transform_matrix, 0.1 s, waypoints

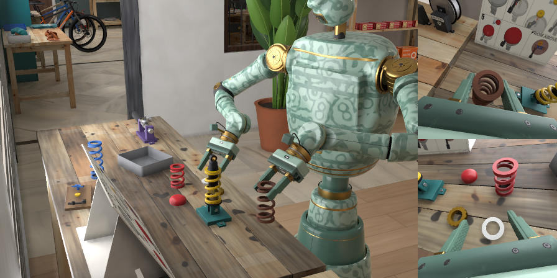R 419 -259 47, 73 2 -68, 2 -100 0, 78. L 598 156 167, 78 -18 -60, -23 -97 -1, 51. Base. Camera 1531 946 745, -64 -69 -33, -73 68 -1
right matrix: 0.680 0.020 0.733 0.419 0.011 -1.000 0.017 -0.259 0.733 -0.003 -0.680 0.047; gripper: 0.078
left matrix: 0.585 -0.227 0.779 0.598 -0.142 -0.974 -0.178 0.156 0.799 -0.006 -0.601 0.167; gripper: 0.051
base: 0.000 0.000 0.000

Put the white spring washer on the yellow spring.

right matrix: 0.681 0.016 0.732 0.416 0.010 -1.000 0.012 -0.264 0.732 -0.001 -0.681 0.038
left matrix: 0.584 -0.227 0.779 0.599 -0.141 -0.974 -0.178 0.157 0.799 -0.006 -0.601 0.167; gripper: 0.041
